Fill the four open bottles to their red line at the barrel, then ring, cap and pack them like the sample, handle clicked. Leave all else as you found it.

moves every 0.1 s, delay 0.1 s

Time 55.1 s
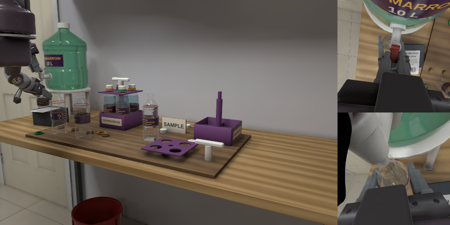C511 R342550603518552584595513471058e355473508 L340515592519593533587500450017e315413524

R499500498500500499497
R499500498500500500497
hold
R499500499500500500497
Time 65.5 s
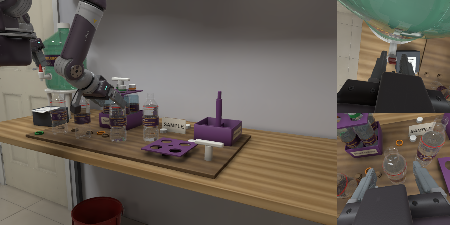C511 R450536492539558572588500453080e441433453 L344509599519592533587500450030e316415525

R508449528501512500500
R509445532501513500500
R507443533501514499500
R504443533501515499500
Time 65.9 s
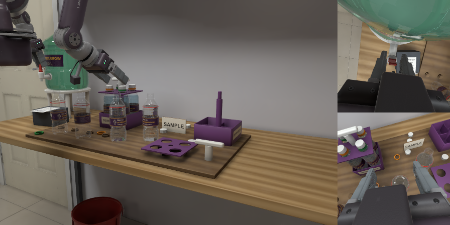C511 R454514503551558563578499437080e421408466 L344509600519592533587500450030e316415525

R498446535501516500500
R489450539502517500500
R475458541502518500500
R462469540501518501500
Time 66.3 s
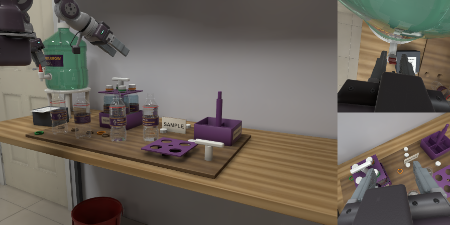C511 R453491519566557549559500420080e400392467 L344509599519592533587500450030e316415525

R452483536500516501500
R445495531500515500500
R442508524500515500500
R441519516500516500500
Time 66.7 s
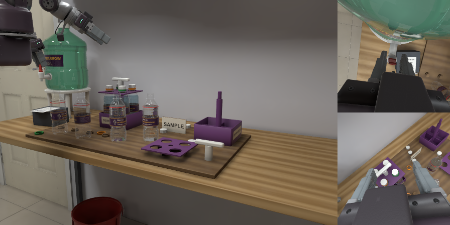C511 R432485534576557531537500407080e386394480 L344509600519592533587500450030e316415525

R443529507500516500500
R446537499500516500500
R451543493500516500500
R455547487499515500500
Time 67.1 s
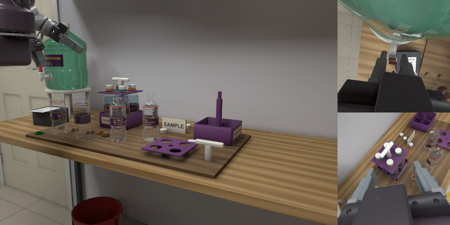C511 R407497537581557512514501401080e369408495 L344509600519592533587500450030e316415525

R459550483499515500500
R461552481500515500500
R462552480500514501500
R464551480499513501500
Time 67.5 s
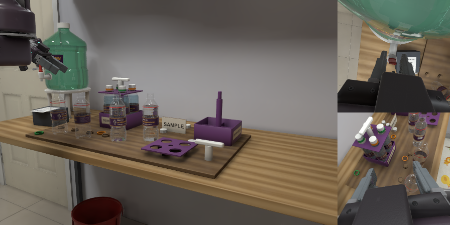C511 R388518530582557493491501400080e355429502 L344509600519592533587500450030e316415525

R470543483499511500500
R478533487500509500500
R489519492
R498508496500502500500
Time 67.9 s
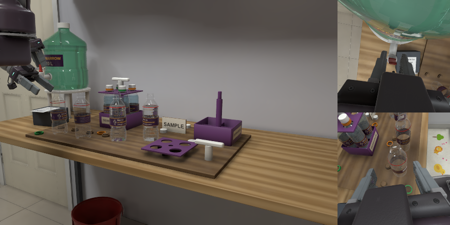C511 R376534524580557481477500403080e348443504 L344509600519592533587500450030e316415525

R502502498
hold
hold
hold
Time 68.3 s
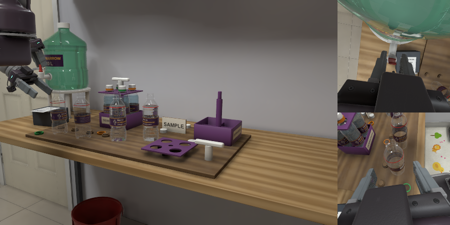C511 R376535524580557480476500403080e348443504 L344509600519592533587500450030e316415525

hold
R500501500
hold
hold
